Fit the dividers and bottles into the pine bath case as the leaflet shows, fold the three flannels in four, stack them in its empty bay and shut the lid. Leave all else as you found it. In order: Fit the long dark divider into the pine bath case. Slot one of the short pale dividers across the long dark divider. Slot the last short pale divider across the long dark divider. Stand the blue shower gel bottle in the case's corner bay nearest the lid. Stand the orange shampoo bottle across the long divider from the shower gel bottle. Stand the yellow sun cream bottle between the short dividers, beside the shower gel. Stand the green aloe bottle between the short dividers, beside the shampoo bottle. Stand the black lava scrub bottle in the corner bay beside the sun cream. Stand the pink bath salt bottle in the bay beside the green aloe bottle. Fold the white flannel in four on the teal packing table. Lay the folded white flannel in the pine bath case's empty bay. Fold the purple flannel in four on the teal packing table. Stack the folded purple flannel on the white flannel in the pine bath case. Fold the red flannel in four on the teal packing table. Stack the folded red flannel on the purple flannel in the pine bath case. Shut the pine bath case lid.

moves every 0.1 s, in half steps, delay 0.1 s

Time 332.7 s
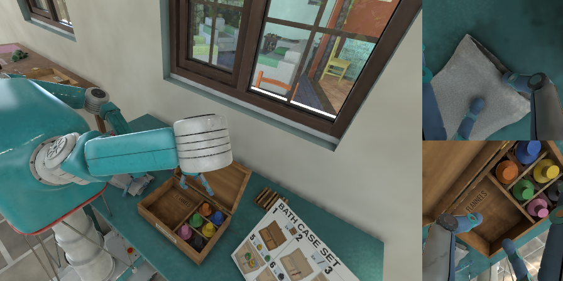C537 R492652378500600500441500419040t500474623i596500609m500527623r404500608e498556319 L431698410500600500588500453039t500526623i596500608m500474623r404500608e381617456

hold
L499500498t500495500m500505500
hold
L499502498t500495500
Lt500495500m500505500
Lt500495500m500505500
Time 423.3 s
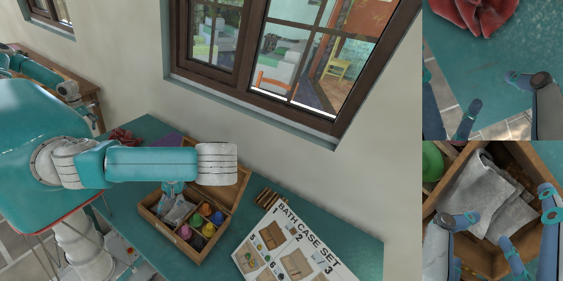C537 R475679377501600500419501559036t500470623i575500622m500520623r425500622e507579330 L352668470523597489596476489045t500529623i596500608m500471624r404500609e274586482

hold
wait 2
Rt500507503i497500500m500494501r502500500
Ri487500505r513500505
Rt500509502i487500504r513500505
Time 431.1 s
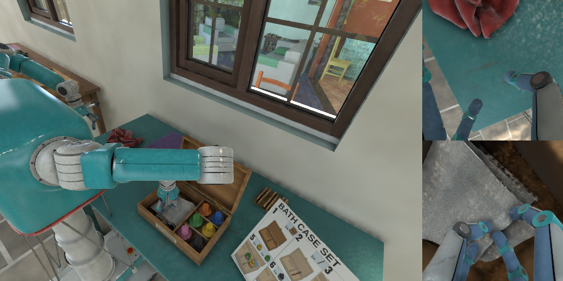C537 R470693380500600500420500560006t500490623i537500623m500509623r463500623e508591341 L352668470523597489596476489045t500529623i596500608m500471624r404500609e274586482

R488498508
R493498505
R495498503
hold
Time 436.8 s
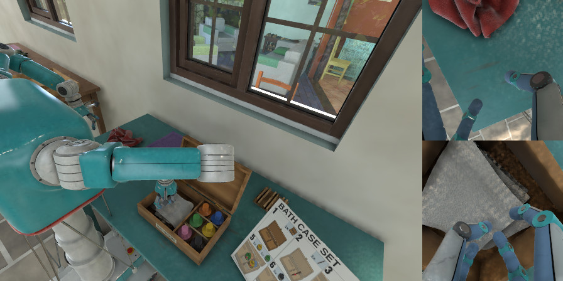C537 R468687381500600500420500559007t500490623i537500623m500510623r463500623e508588340 L352668470523597489596476489045t500529623i596500608m500471624r404500609e274586482

R497452507
R494452509e496468501
R491456515e497470507
R488462518e498474512
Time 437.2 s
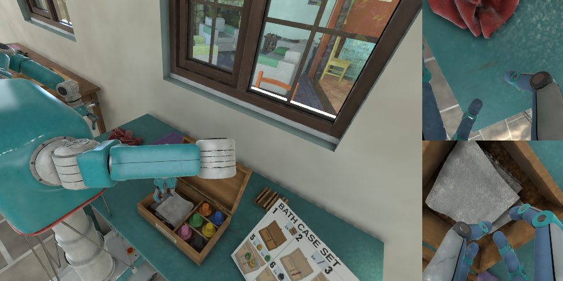C537 R467678382500600500420500559007t500490623i537500623m500510623r463500623e507582339 L352668470523597489596476489045t500529623i596500608m500471624r404500609e274586482

R488468518
R491476515
R494484511
R497490506
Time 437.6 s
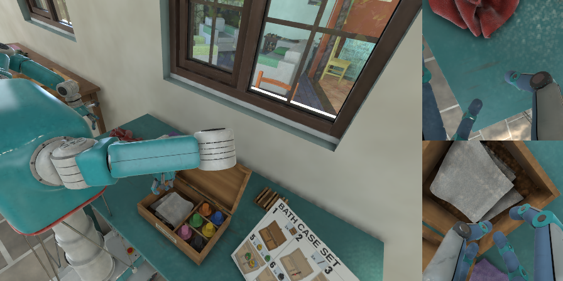C537 R465671386500600500420500559007t500490623i537500623m500510623r463500623e507578342 L352668470523597489596476489045t500529623i596500608m500471624r404500609e274586482

R498494502
hold
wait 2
Rt500493498i511500500m500506500r489500500
Rt500491500
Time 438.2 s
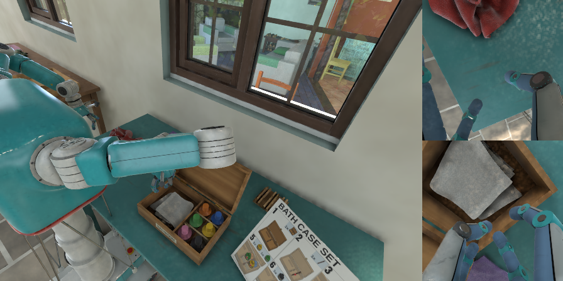C537 R465670387500600500420500559007t500490623i537500623m500510623r463500623e506577342 L352668470523597489596476489045t500529623i596500608m500471624r404500609e274586482

Rt500480506i510500500r490500500
Rt500480505m500506500
Rt500479503m500506499
Rt500479501m500506499
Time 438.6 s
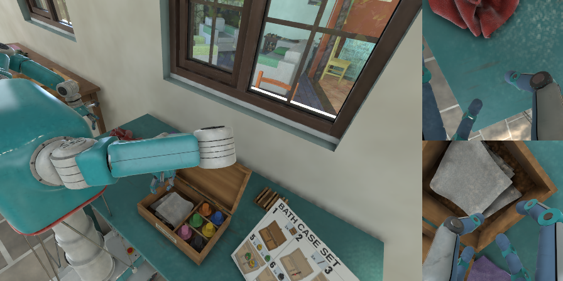C537 R465670387500600500420500559030t500472627i547500623m500515623r453500623e506577342 L352668470523597489596476489045t500529623i596500608m500471624r404500609e274586482

Rt500479499m500506499
Rt500479498m500508500
Rt500482497m500508501
Rt500488498m500509501
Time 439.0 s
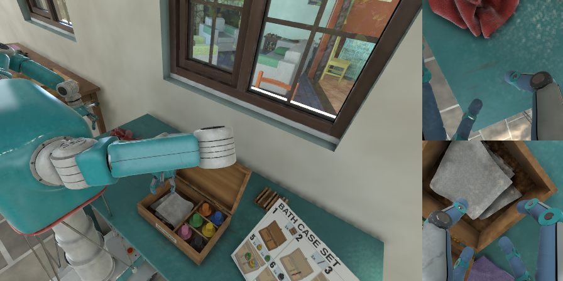C537 R465670387500600500420500559061t500448627i547500623m500522622r452500623e506577342 L352668470523597489596476489045t500529623i596500608m500471624r404500609e274586482

Rt500492499m500509501
Rt500494499m500509500
Rt500492498m500509500
Rt500483493m500508500
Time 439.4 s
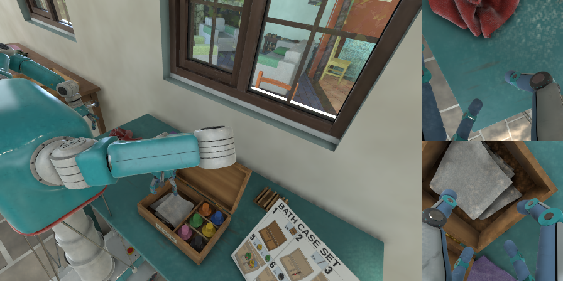C537 R465670387500600500420500559085t500434625i547500623m500532623r452500623e506577342 L352668470523597489596476489045t500529623i596500608m500471624r404500609e274586482

Rt500483492m500505500
Rt500485492
Rt500490494
Rt500493496
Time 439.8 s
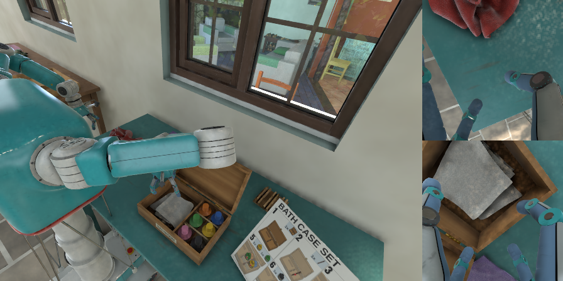C537 R465670387500600500420500559109t500416617i547500623m500539623r452500623e506577342 L352668470523597489596476489045t500529623i596500608m500471624r404500609e274586482

Rt500495497
hold
Rt500500499
Rt500501500
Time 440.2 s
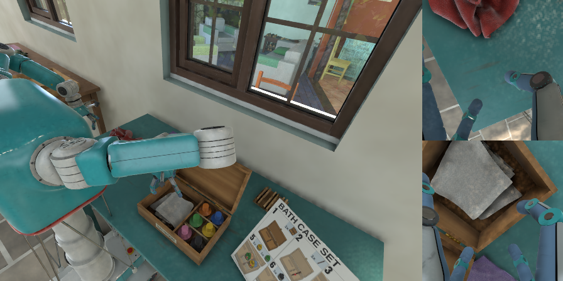C537 R465670387500600500420500559117t500409613i547500623m500539623r452500623e506577342 L352668470523597489596476489045t500529623i596500608m500471624r404500609e274586482

hold
Rt500501501
hold
Rt500499500
R498496500502500502500t500499500
R494496501505500505500
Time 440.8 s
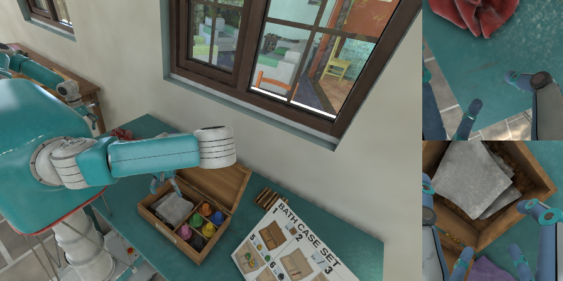C537 R465670387500600500420500559117t500410613i547500623m500539623r452500623e506577342 L352668470523597489596476489045t500529623i596500608m500471624r404500609e274586482

R488496500506500509500t500501500
R482494501510500514500
R475492501513500519500
R471490501516500521500
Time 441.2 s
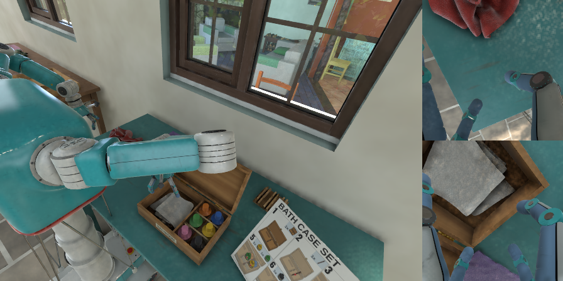C537 R462669388492600506420490559116t500410614i547500623m500539623r452500623e507577339 L352668470523597489596476489045t500529623i596500608m500471624r404500609e274586482

R469490502520500526500
R467490502522500526500
R465490502521500528500
R465490504521500528500
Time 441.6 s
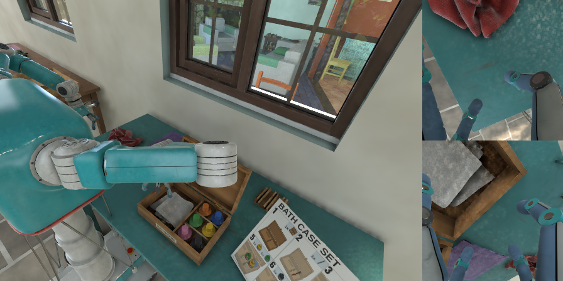C537 R454668388474594520424467556116t500410613i547500623m500539623r452500623e507579330 L352668470523597489596476489045t500529623i596500608m500471624r404500609e274586482

R465492504519500528500
R465492502520500526500
R467494502520500526500
R469498502518500524500
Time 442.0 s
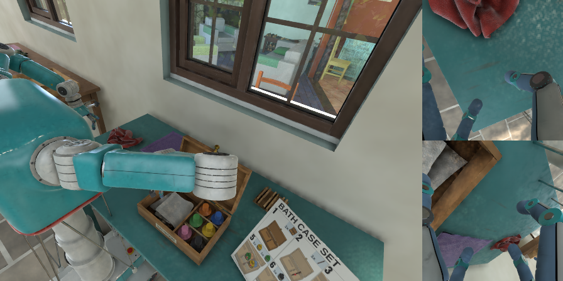C537 R447666390455583533433445550116t500410613i547500623m500539623r452500623e507581324 L352668470523597489596476489045t500529623i596500608m500471624r404500609e274586482

R475510503513500517500
R483520503508500512500
R489530504505500507500
R493534503
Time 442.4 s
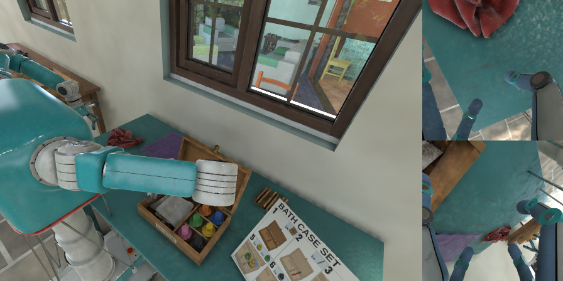C537 R442669391446574539441433545116t500410613i547500623m500539623r452500623e507586323 L352668470523597489596476489045t500529623i596500608m500471624r404500609e274586482

R496530501
R498522502
R498514500
R498508500
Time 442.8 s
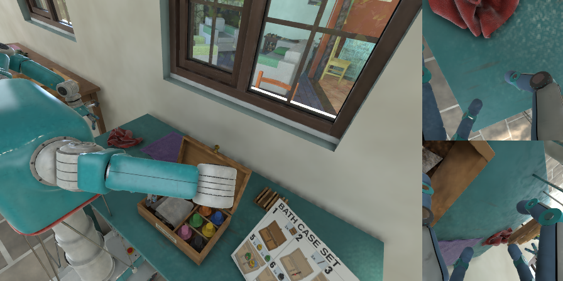C537 R441675391446574540441433544116t500410613i547500623m500539623r452500623e508592326 L352668470523597489596476489045t500529623i596500608m500471624r404500609e274586482

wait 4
R500498500
R500500500
R498502500
R498506500
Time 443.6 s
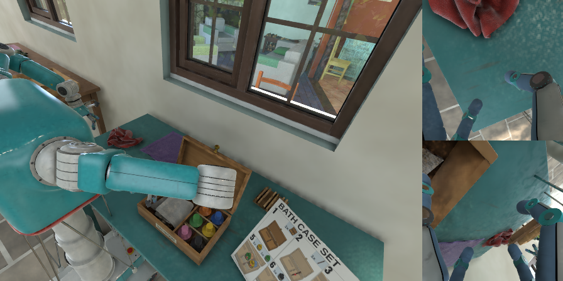C537 R441676391446574540441433544116t500410613i547500623m500539623r452500623e508593326 L352668470523597489596476489045t500529623i596500608m500471624r404500609e274586482

R498508500
R498508500
R498508500
R498508502
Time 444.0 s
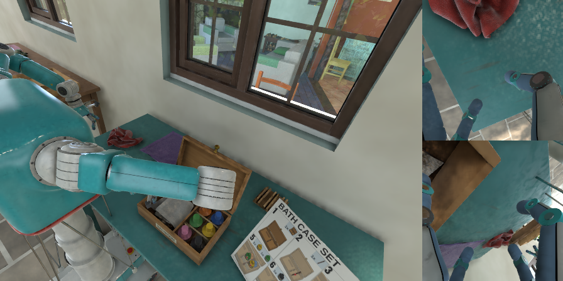C537 R440678391446574540441433544116t500410613i547500623m500539623r452500623e508595326 L352668470523597489596476489045t500529623i596500608m500471624r404500609e274586482

R498510502
R498510500
R498508500500500498500
R498508502
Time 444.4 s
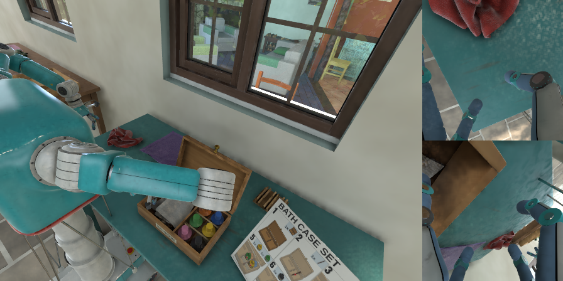C537 R440681392446574540441433544116t500410613i547500623m500539623r452500623e508597327 L352668470523597489596476489045t500529623i596500608m500471624r404500609e274586482

R498510502
R498510500
R498508500
R498506500
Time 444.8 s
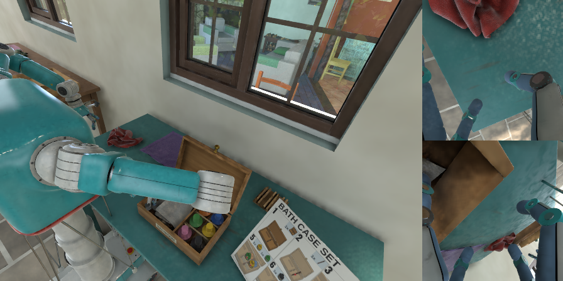C537 R440683392446574540440433544116t500410613i547500623m500539623r452500623e507600327 L352668470523597489596476489045t500529623i596500608m500471624r404500609e274586482

R498506500
R498504500
R500498500
hold
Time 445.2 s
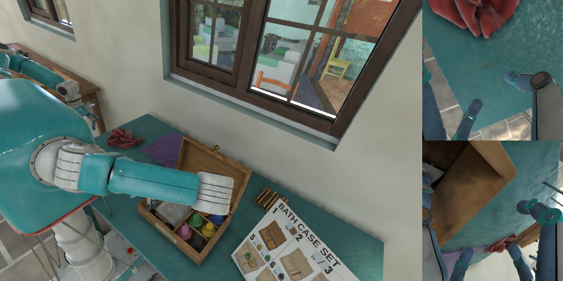C537 R439685392447575540440433544116t500410613i547500623m500539623r452500623e507602328 L352668470523597489596476489045t500529623i596500608m500471624r404500609e274586482

hold
hold
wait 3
R501498496
R503498494
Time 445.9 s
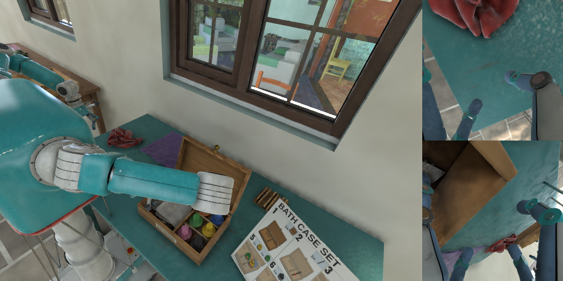C537 R439684392447575540440433544116t500410613i547500623m500539623r452500623e507601328 L352668470523597489596476489045t500529623i596500608m500471624r404500609e274586482

R505498493t500499500
R506498491
R506500491
R506500491
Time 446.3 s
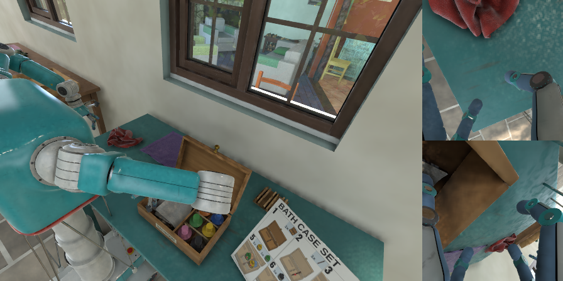C537 R441684391446574540440433544115t500412615i547500623m500539623r452500623e507600327 L352668470523597489596476489045t500529623i596500608m500471624r404500609e274586482

R506498489
R506498489
R506498491
R505500493t500498498
